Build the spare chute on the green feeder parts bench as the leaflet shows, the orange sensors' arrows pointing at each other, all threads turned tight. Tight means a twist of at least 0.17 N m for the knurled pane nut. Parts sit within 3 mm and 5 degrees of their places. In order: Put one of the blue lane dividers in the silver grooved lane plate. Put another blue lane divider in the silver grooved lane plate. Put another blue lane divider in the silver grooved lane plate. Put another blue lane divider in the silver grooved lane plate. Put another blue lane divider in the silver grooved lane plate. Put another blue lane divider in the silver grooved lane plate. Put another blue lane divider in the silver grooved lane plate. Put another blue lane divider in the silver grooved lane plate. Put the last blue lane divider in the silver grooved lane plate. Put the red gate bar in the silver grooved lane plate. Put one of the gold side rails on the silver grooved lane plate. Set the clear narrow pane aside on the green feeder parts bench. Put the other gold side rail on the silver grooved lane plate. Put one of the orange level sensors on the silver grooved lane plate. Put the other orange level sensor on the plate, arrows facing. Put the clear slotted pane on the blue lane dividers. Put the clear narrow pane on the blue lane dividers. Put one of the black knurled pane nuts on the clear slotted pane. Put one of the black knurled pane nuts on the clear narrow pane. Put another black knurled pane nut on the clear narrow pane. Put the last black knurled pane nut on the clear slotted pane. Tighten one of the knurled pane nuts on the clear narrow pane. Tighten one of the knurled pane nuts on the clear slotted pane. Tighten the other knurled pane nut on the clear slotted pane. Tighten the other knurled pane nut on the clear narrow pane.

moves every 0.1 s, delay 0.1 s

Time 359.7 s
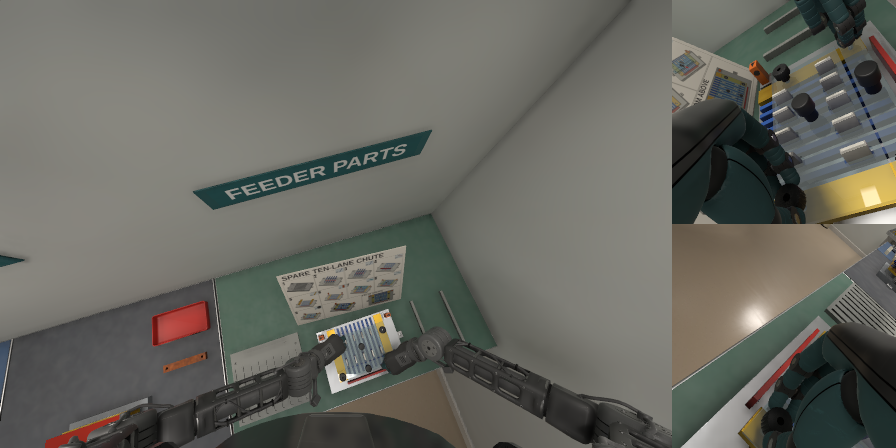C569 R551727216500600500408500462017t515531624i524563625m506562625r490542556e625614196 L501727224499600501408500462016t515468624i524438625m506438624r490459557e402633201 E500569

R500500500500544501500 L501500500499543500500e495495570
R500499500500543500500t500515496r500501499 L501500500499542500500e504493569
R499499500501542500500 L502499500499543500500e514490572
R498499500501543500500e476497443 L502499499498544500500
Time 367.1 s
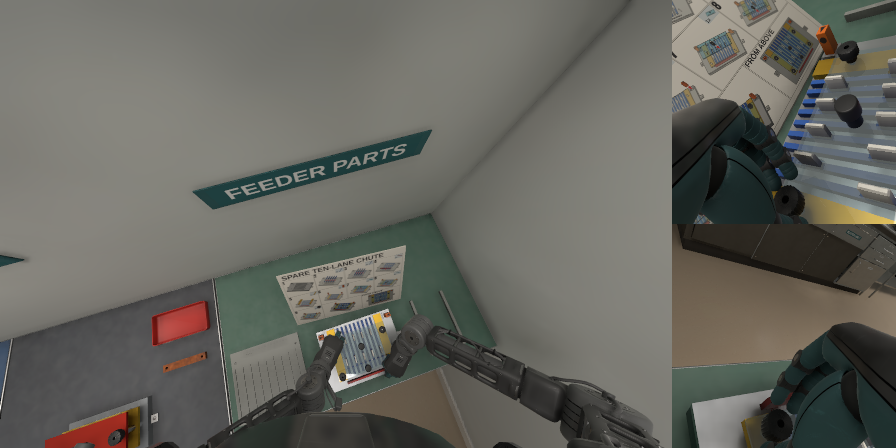C569 R551727216499600500475500403032t515523624i524569625m506570625r490540566e616624209 L501727224500600500474500403031t515476625i524430626m506430625r490460566e424630168 E500569

R500500501500468499500 L500500499501467501500
L499500500501488501500
R499500500500499500500
hold
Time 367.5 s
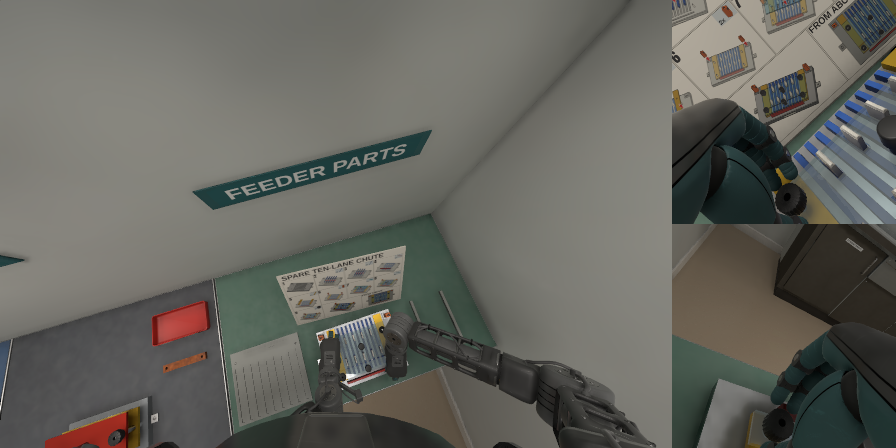C569 R551727216500600500503500400032t515523624i524569625m506570625r490540566e612627213 L501727224499600500503500400031t515476625i524430626m506430625r490460566e434629163 E500569

hold
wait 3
L500501501
hold
hold
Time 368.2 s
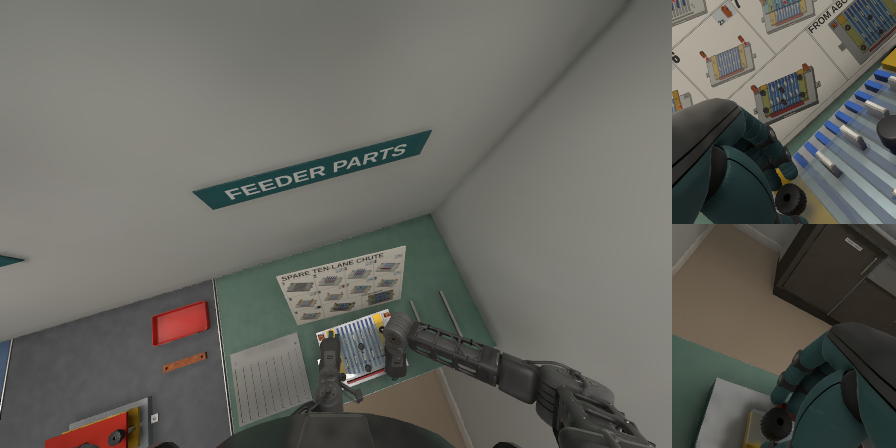C569 R551727216500600500503500400032t515523624i524569625m506570625r490540566e612627213 L501728224499600500503500400031t515476625i524430626m506430625r490460566e434629163 E500569

hold
Rt500507500i500492500m500492500 Lt500494500i500509500m500508500
Rt500511500i500489500m500489500 Li500512500m500511500
Rt500510500i500495500m500490500 Lt500494500i499507500m500505500
Rt500498500 Lt500498499i499503499
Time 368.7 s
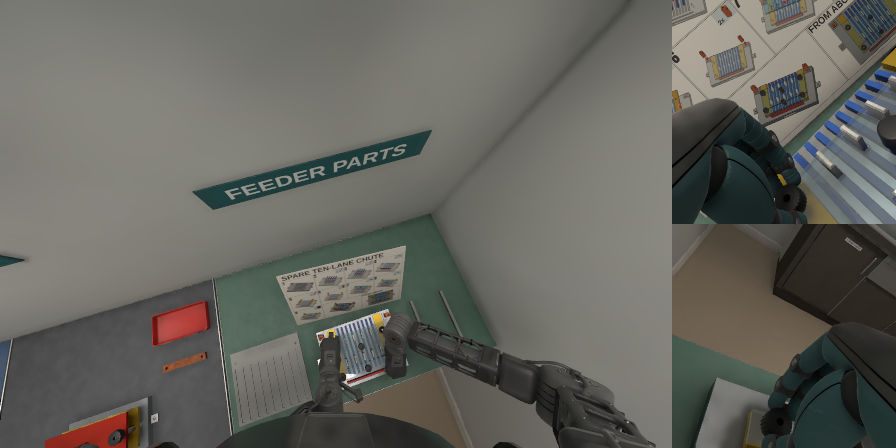C569 R551727216500600500503500400018t515530625i524563626m506562626r490540566e612627213 L501728224499600500503500400019t515472625i524438626m506438626r490460566e434629163 E500569

Rt500503499i499496499m500499499r500500499 L500500499t500492497i499504498m500503498r500500499
Rt501510497i499492498m500497498r500500497 Lt501486495i499508497m500507497r500500497
R500500501500506500500t501512497m500496498 L500500500500506500500t501487497i499507498
R500500500500525500500t501512497i499492498m500495498r500500497 L500500500500524500500t501489497r500500497e471503511
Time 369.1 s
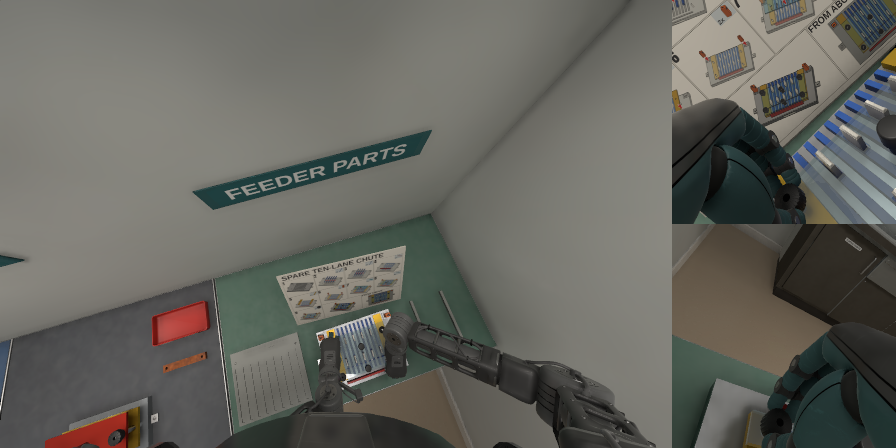C569 R551727216500600500500500400017t515530624i524562626m506562625r490540564e613626212 L501728224499600500500500400017t515470624i524438625m506438625r490460564e433629163 E500569

R500500500500542500500m500494498r500500497 L500499500500542500500t501489497i499507498r500500497
R501500500500551500500r500500497 L500499500500551500500t501488497i499507498e444507538
R501500500500552500500t502513496i498492497m500494497r500500497 L501499500499552500500t500486496i498508497m500506497r500499497
R501500501500550500500t503515495m500493497r500501497e516482468 L501499500499550500500t500485495m500507497
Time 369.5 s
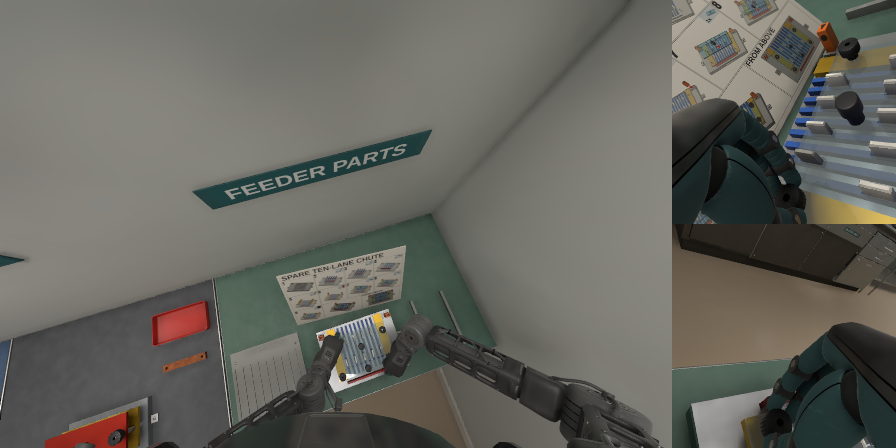C569 R551727216500600500438500422016t514530624i524561626m506561625r490540560e620620203 L501728224499600501439500421016t516470624i524439625m506438625r490459560e413632178 E500569

R501500500501548500500t503517495i498491497 L500499500499548500500t500484495i498509497m500508497r500499497
R501500500501546500500r500501498 L500499500499547500500e472499577
R500500500501544500500t503516495r500501498 L500499500499545500500r500499498e485496572
R500500500501543500500m499492497 L500499500499543500500r500499498e495494570
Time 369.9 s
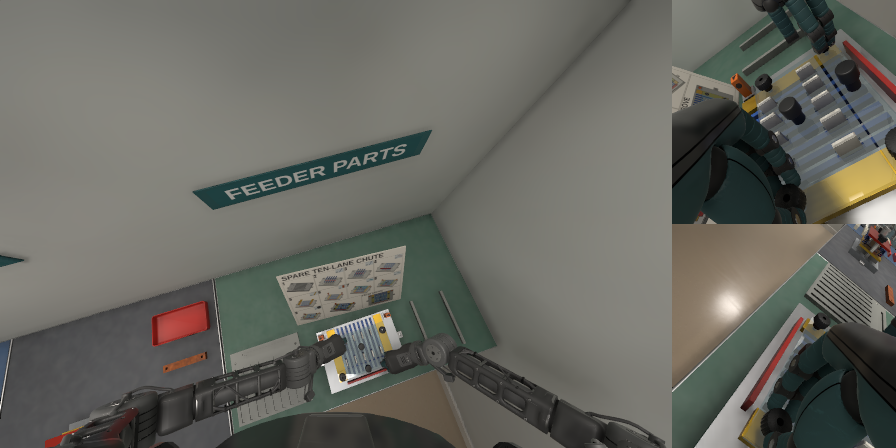C569 R551727216500600500403500478016t515531624i524562626m507561625r490542557e624613190 L501728224499600501403499477016t516469624i524439625m506438625r490458557e401632208 E500569

R500500500501542500500 L500500500499542500500e504493569
R499500500500542500500 L501499500498543500500e514490571
R498500501500543501500 L502499500498544500500
R498500501501543501500 L501499500499544501500
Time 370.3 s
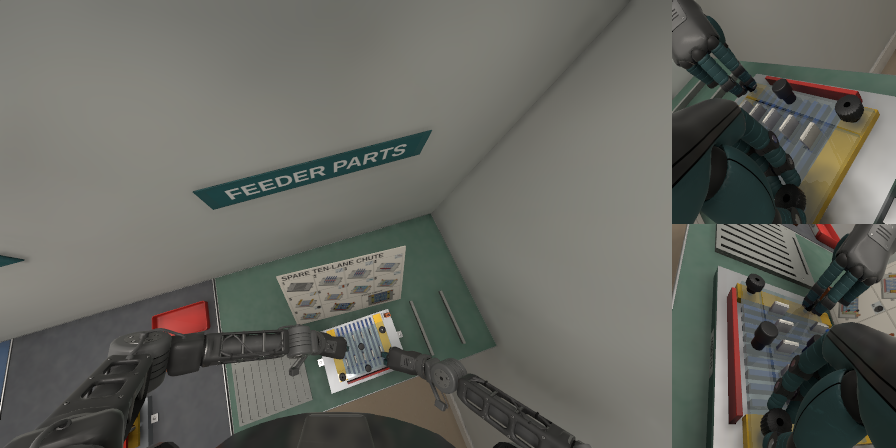C569 R551728216499600500408499538016t515530624i524561626m506560625r490542556e620610173 L501728224500600500407500537016t516470624i524439625m506439625r490457556e406628238 E500569

R500500500501530500500 L500499501499531501500
R500500499500514499500 L500499501499514500500
hold
R499500500
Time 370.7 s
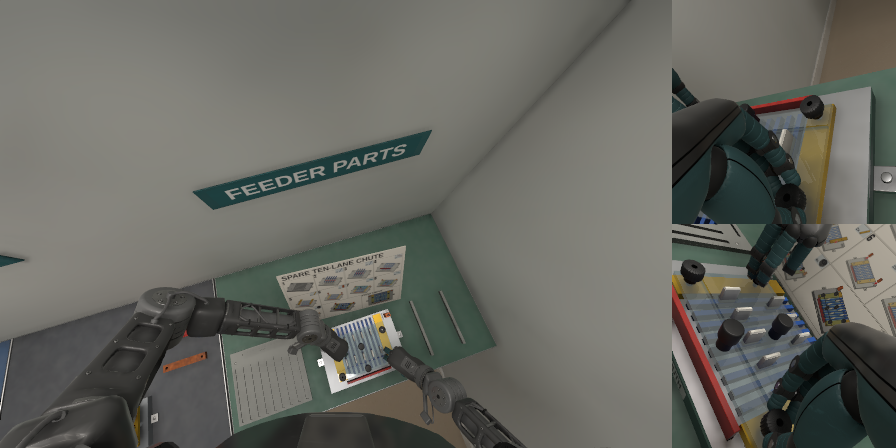C569 R551728216499600500422499562016t515530624i524561626m506560625r490542556e609610160 L501728224500600500421500562016t516469624i524439625m506438625r490457556e413625250 E500569

Rt502514496i499492498m500495498r500501499 Lt500487496i499508498m499507497
R499500500500497500500t501506499i500497499m500498499 L501499500500497500500t500494499i500503499m500503499
R499500500500493500500t500499500i500501500m500501500r500499500e508501508 L501499500500494500500t500501500i500499500m500499500
R499500500500482500500t500497500i499503500m500503500r500499501e519502523 L501499499500482500500t500503500i499497500m501497500
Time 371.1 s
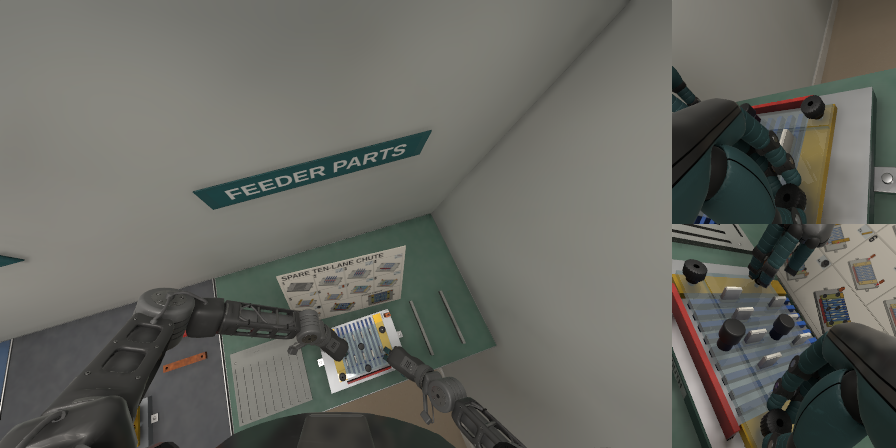C569 R551728216499600500419499558018t515529624i524562626m506561625r490543556e611610161 L501728224500600500419500559018t516470624i525438626m506437626r490457556e412625249 E500569

R499500500500469500500t500496500i499505500m500505500e531503543 L501499499500469500500t500504500i499495500m500495500
R501500501500461500500t500494500i500508500m500508500r500499504 L500500499500461500500t500506500i499493500m500493500r500501504
R502500501500459500500t500494500i500506500r500499505e525505551 L500501500501459500500i500495500m500495500r500502506e477515425
R502500499500458500500t500499500r500499506 L499501499501458500500t500502500r500502507e486511425
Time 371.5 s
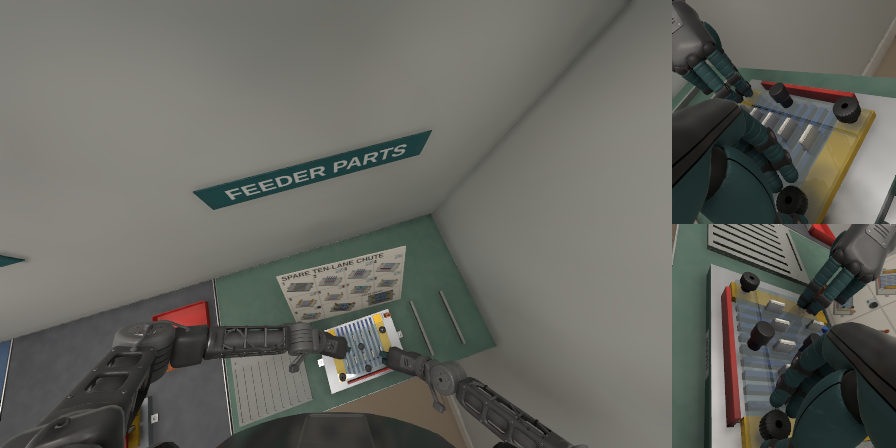C569 R551728216500600501401500512032t515522624i523569626m506569625r490541560e622611180 L502728224500600500401500513031t516476624i523431626m506431625r490459559e402631226 E500569

R500500499499458501500r500499505 L499500499501457500500r500501505e495508428
R500500501499457500500r500499504 L499500500501456500500r500500504e504505429
R500500501499455500500 L500500500501455500500t499499500e514503431
R499500500500453500500 L501500499501453499500e526500425
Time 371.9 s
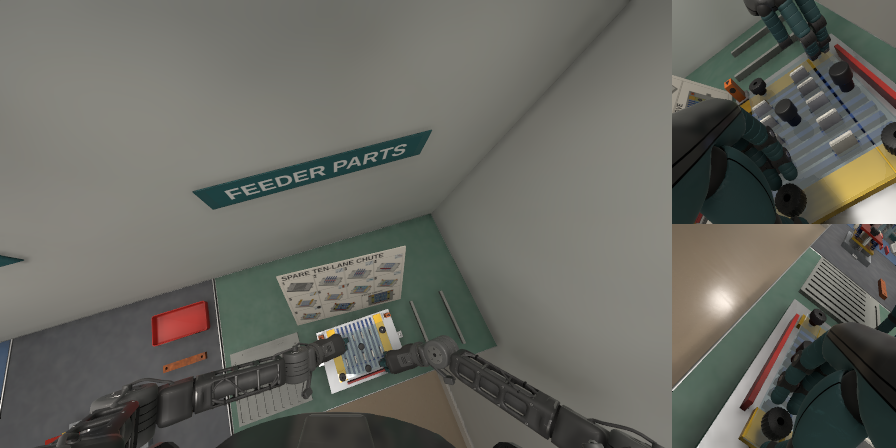C569 R551727216499600500413500452032t515523624i523570626m506570625r490540565e623616193 L501727224499600499412499452031t515476624i524430626m506430625r490459565e403633198 E500569

R499500500500450500500r500500501 L501500500501449499500e542497418
R500500500499446500500 L500501499501445500500e556493422
R499500500499443500500 L499501499501441501500e565491437
R499500501500444500500 L500500499501442501500
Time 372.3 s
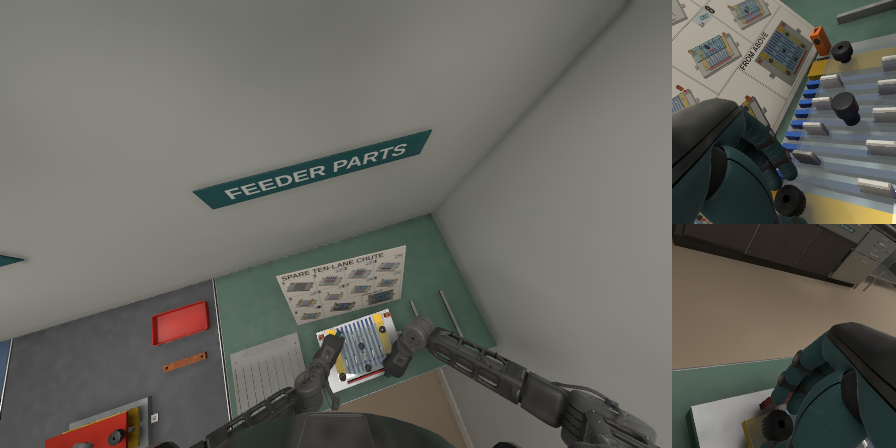C569 R551727216499600500471500404032t515524624i523570626m506570625r490540566e616624206 L501728224500600499470500405031t515476624i524430626m506430625r490459565e423631169 E500569

R499500501500463499500 L500499499501462500500
L500499499501484501500
hold
hold
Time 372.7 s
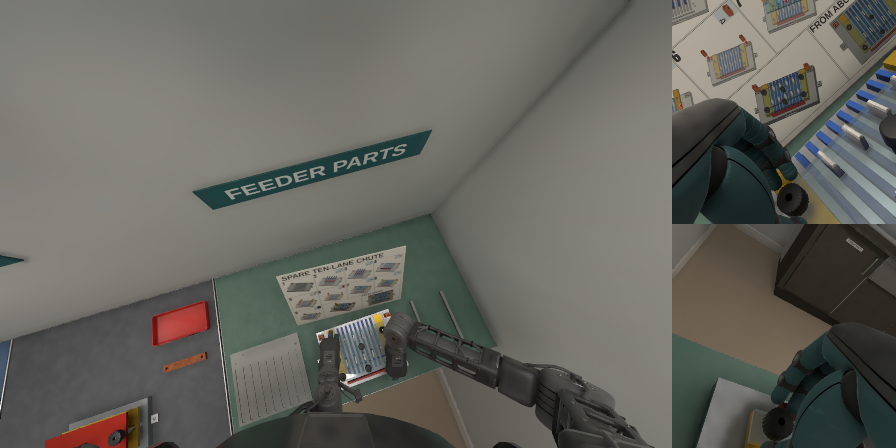C569 R551727216500600500503500400032t515524624i523570626m506570625r490540566e612627211 L501727224499600500504500400031t515476624i524430626m506430625r490459565e434629163 E500569

L501500500
hold
Rt500512500i500488500m501488500 Lt500489500i500512500m500512500
Rt500504499i500496499m500498499 Lt501495499i500503499m500502499
Rt500503500i500495499m500497500 Lt500496500i500505500m500504500
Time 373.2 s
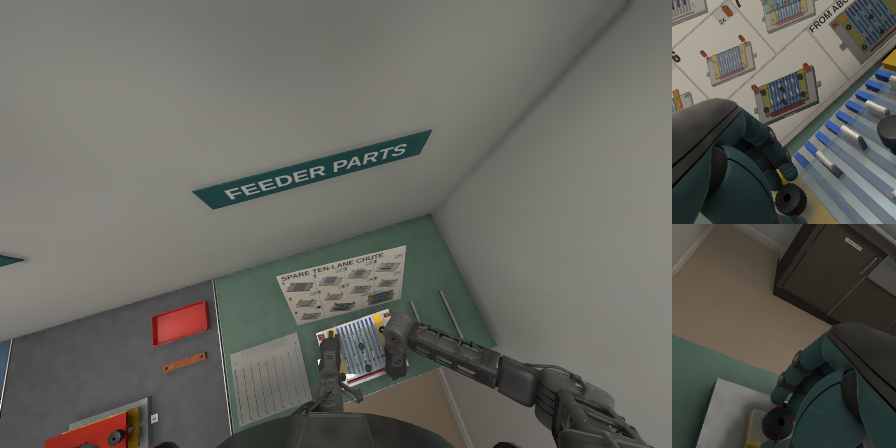C569 R551727216500600500503500400021t515529625i524564626m506564626r490540566e612627211 L501727224499600500504500400020t515471625i524436626m507436626r490459565e434629163 E500569

Rt500503499i500496499m500497499 Lt500497499i500504499m500503499
Rt501510498i500492499m500493499r500501498 Lt501490498i499508499m500507499r500500499
Rt501515496i499490498m500492498r500500497 Lt502484495i498510497m499508497r500500497
R500500500500511500500t501512497i499493498m500495498r500500497 L500500500500511500500t502482495i498510497m499508497
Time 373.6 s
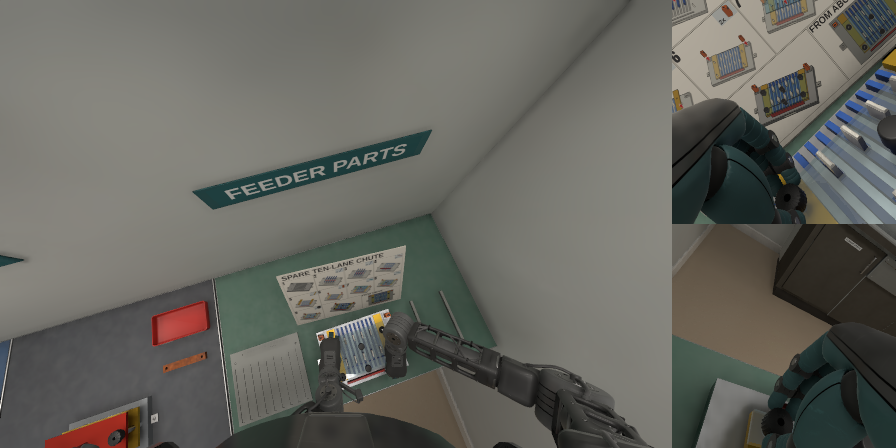C569 R551727216500600500503500400018t515530624i524562626m506563625r490540565e612627211 L501727224499600500504500400018t515470624i524438626m507438625r490459565e434629163 E500569

R500500500500531500500r500500497 L500500500500531500500m499508497r500500497
R500500500500546500500r500500497 L500500500499546500500t502483495m500508497r500500497e449506528
R500500500500551500500r500500497 L500500500499552500500
R500500500501550500500t503513496i498493498m499495498r500500497 L501500500500551500500r500499497e445508561
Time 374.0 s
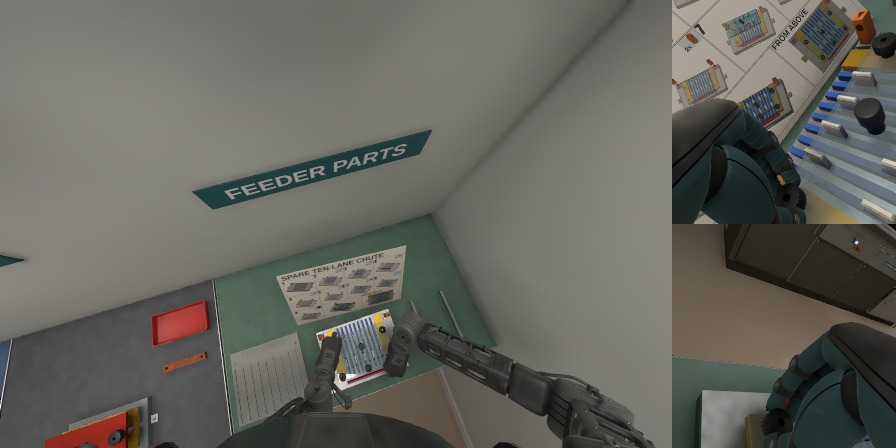C569 R551728216500600500449500414017t514530624i524561625m507562625r490540560e618622203 L501728224499600500450500414016t516469624i524438626m506439625r490459560e417631173 E500569

R500499500501548500500t503514496m499494498r500501497 L501499500500549499500
R500499501501546501500t503515496i498492498 L500500500499546500500e464502576
R500500501501545501500r500501498 L500500500498545500500t500483494r500499498e478499572
R500500500501544500500t503515495i499491497r500501498 L500500500498544500500e488496570
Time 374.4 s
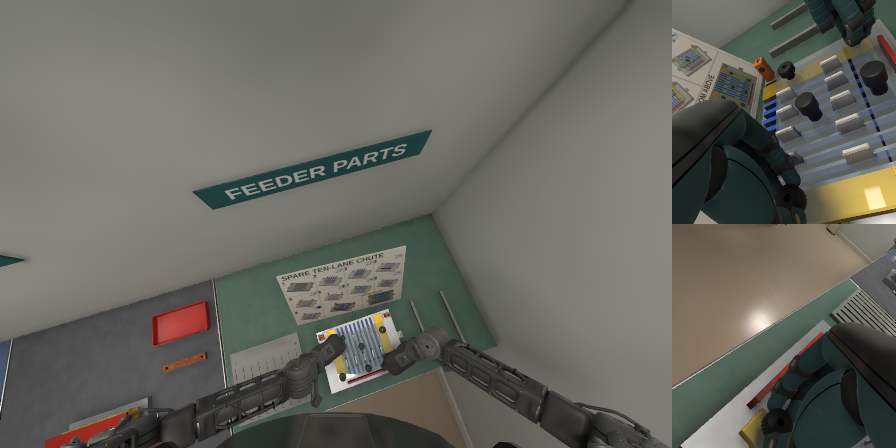C569 R551727216500600500409500458016t515531624i524562626m506562625r490541558e623615191 L501728224499600501410500457016t516469624i524438626m506439625r490458558e402633203 E500569

R500500500500543500500 L500500500499543500500e497494571
R500500500501542500500e494491464 L501500500499543500500e506493569
R499500501501542500500t503516495i498491497r500501500 L502500500499543500500
R498499501501543500500 L502499499499544500500e527485578
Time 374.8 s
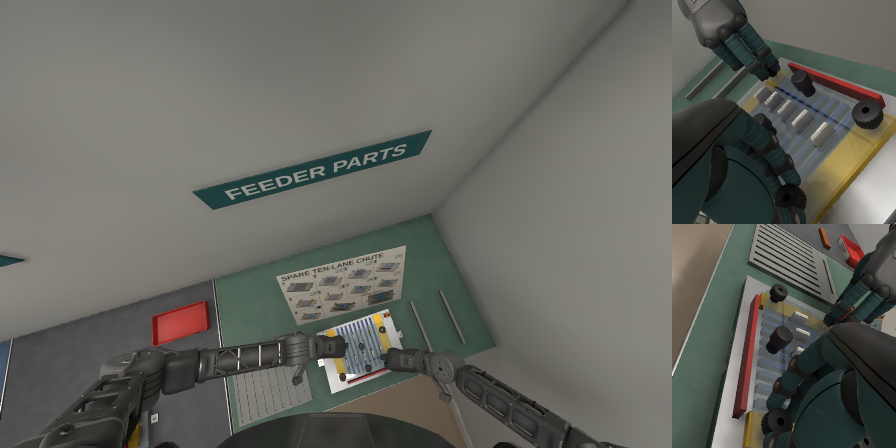C569 R551728216500600500402500519016t515531624i525561626m506562625r490542556e621611176 L501728224500600501402500518016t515470624i524439626m506439625r490458557e403630231 E500569

R498499501501541500500 L501499500499542501500
R499500500501527500500 L500500500499528501500
R500500500500511500500
hold
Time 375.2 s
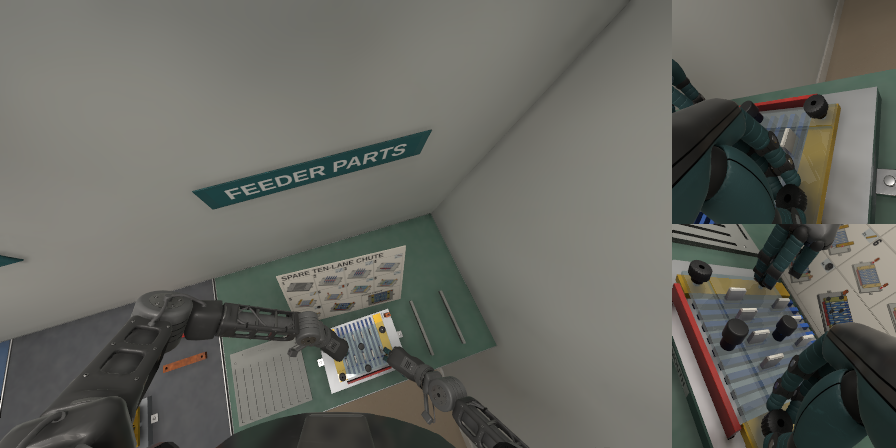C569 R551727216499600500421499562016t514530624i524561625m506561625r490543556e609610160 L501728224500600501421499561016t515470624i524439626m506439625r490457557e413625250 E500569

hold
R499500501500496500500t503512497i498493498m500496499 L500499500500497500500t499487496i499507498m500505498r500499499
R499500501500491500500t501504499i499498499m500499499e508501509 L500499500500492500500t500496499i500502499m500502499r500500499
R499499501501479500500t500499500i500501500m500501500 L501500500500480500500t500501500i500499500m500499500r500501500
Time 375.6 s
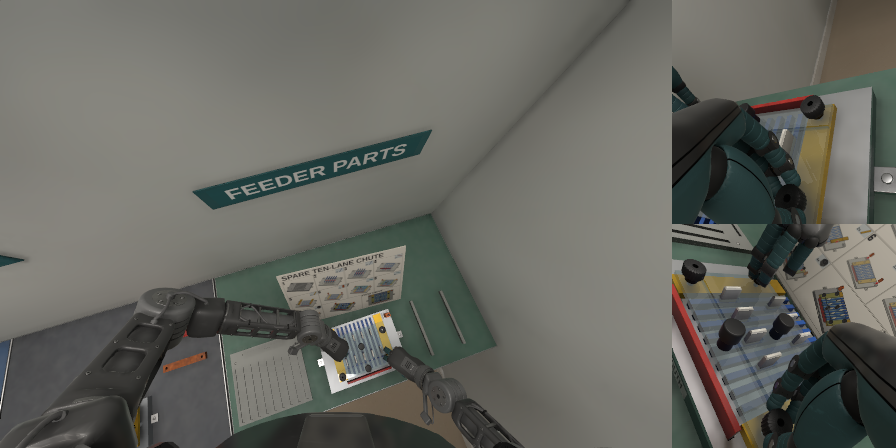C569 R551728216499600500419499559016t515530624i524561626m506561625r490543556e611610161 L501728224500600500419500559016t515470624i524439626m506438625r490457556e411625248 E500569

R499500501501467500500t499497500i500503500m500504500e534503547 L501500499500468500500t500503500i500497500m500497500r500501501
R502500501500460500500t500497499i501506500m500506500e530504550 L500500500500460499500t501504500i500495500m500495500r500500501
R501500499499459500500t500495500i500509500m500507501r500498504 L498500499501458500500t501505500i500492500m500493500r500501504e478513424
R501500498499458500500t500497500i500506500r500497506 L498500499501458500500i500494500r500501505e488510426
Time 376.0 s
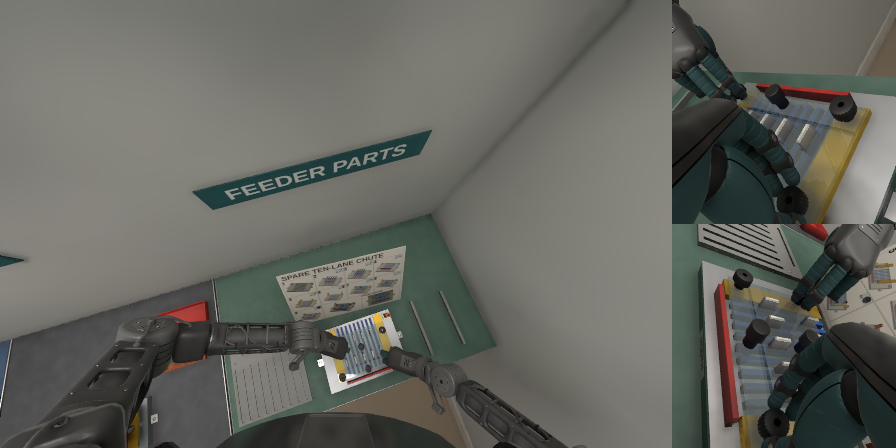C569 R551727216499600501401499517025t515526624i525566625m506566625r490543556e622612179 L501728223500600499401500517025t515475624i524434626m506434625r490458557e402631224 E500569

R500500500499457500500m501503500r500498507 L499500501501457500500t500501500r500501506e497507428
R500500500500456500500i499500500r500500506 L499500500501456500500r500501505e506505429
R500500500500455500500r500500504 L500500499502455500500r500501504e516502430
R500500500499453500500 L502500500502452499500i500501500
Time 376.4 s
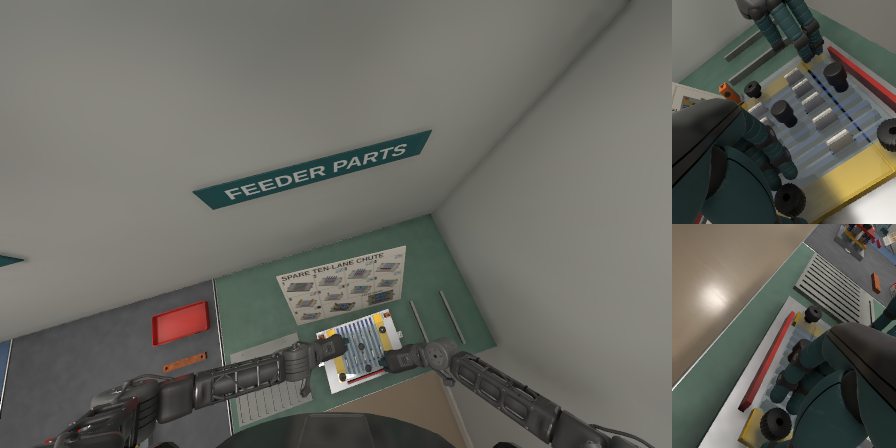C569 R551727216499600501410500456032t515523624i524570625m506570625r490540565e622617193 L501727223499600499410499457032t515477624i524430626m506430625r490460564e403633197 E500569

R500500501499449500500 L501500501501448499500e545495418
R499500500499446500500 L499501499501444500500e557492427
R499500500500442499500 L499500501501441501500
R499500500500447499500 L499500499501446501500
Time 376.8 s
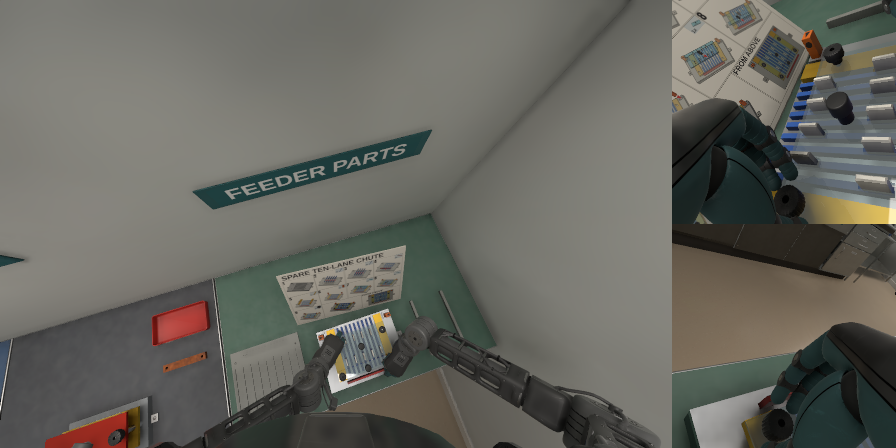C569 R551728216499600500464500407032t515523624i524570625m506570625r490540566e615625206 L501728224500600500464500407031t515476624i524431626m506430625r490460566e424630168 E500569

R499500500500468499500 L500499499501467501500
R499500501
L500500501501498500500
hold
